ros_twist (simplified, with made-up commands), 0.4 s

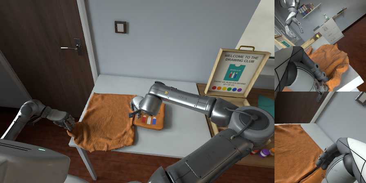R 547 -171 192, 8 4 -100, 89 45 9, 41, tips 14 22 134, 25 79 136, 6 80 135, -11 80 131. L 476 214 52, 2 -36 -93, -3 93 -36, 0, tips 17 -41 135, 26 -53 135, 6 -54 135, -11 -52 132. Base. Camera 25 -223 863, 71 7 -70, 13 -99 4

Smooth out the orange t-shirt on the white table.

right_twist: {linear: {x: 0.000, y: 0.000, z: 0.000}, angular: {x: 0.00, y: 0.00, z: 0.00}}
right_gripper: {position: 0.041}
right_thumb: {thumb_x: 0.000, thumb_y: 0.000, thumb_z: 0.000}
right_index: {index_x: 0.000, index_y: 0.000, index_z: 0.000}
right_middle: {middle_x: 0.000, middle_y: 0.000, middle_z: 0.000}
right_ring: {ring_x: 0.000, ring_y: 0.000, ring_z: 0.000}
left_twist: {linear: {x: -0.004, y: 0.029, z: 0.004}, angular: {x: -0.15, y: -0.01, z: 0.01}}
left_gripper: {position: 0.000}
left_thumb: {thumb_x: 0.000, thumb_y: 0.000, thumb_z: 0.000}
left_index: {index_x: 0.000, index_y: 0.000, index_z: 0.000}
left_middle: {middle_x: 0.000, middle_y: 0.000, middle_z: 0.000}
left_ring: {ring_x: 0.000, ring_y: 0.000, ring_z: 0.000}
cmd_vel: {linear: {x: 0.000, y: 0.000}, angular: {z: 0.000}}
